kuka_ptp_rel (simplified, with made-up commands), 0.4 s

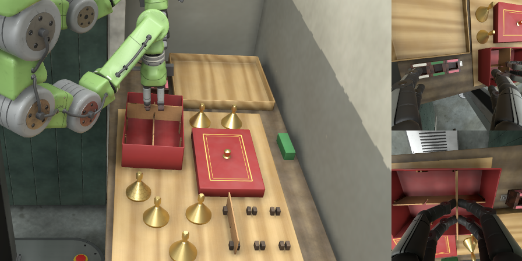R joints -53 -6 54 64 125 138 93, 357 157 884, 8 4 -100, 4 100 5, 0, tips 18 -5 145, 18 7 145, -18 7 145, -18 -6 145. L joints 46 -30 91 52 125 165 152, 378 397 959, 14 -28 -95, -12 -96 27, 126, tips 18 74 147, 18 -74 147, -18 -74 147, -18 74 147. Torso joints 718. Base. Camera 262 -1077 1762, 14 78 -61, 99 -9 11

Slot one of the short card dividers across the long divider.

R: PTP_REL {A1 -0.21, A2 0.16, A3 -0.94, A4 0.31, A5 0.37, A6 -1.04, A7 0.93}
L: PTP_REL {A1 -0.02, A2 0.25, A3 -0.17, A4 -0.12, A5 0.02, A6 -0.03, A7 0.05}
